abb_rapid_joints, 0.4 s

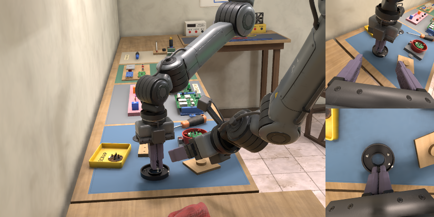R joints 13 -9 -38 56 -2 -72 -62, 396 38 44, -1 0 -100, -98 -22 1, 6. L joints 28 54 -105 96 27 6 -138, 321 147 132, 50 -71 -50, -82 -57 1, 80. Torso joints 669. Base. Camera 425 1007 544, -5 -94 -33, -100 7 -4
T_ROB_R: MoveAbsJ [12.7,-9.4,-37.5,56.4,-2.2,-72.4,-62.0], vmax, fine, tool0;
T_ROB_R: g_MoveTo 6.2;
T_ROB_L: MoveAbsJ [28.1,54.5,-105.2,96.1,26.8,5.5,-137.8], vmax, fine, tool0;
T_ROB_L: g_MoveTo 79.9;
Set_torso [668.5];
Set_base [0.0,0.0,0.0];

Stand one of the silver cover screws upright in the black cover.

T_ROB_R: MoveAbsJ [14.6,-8.9,-38.7,52.6,-7.2,-69.6,-56.7], vmax, fine, tool0;
T_ROB_R: g_MoveTo 6.9;
T_ROB_L: MoveAbsJ [28.1,54.5,-105.2,96.2,26.8,5.5,-137.8], vmax, fine, tool0;
Set_base [-0.1,0.0,0.0];
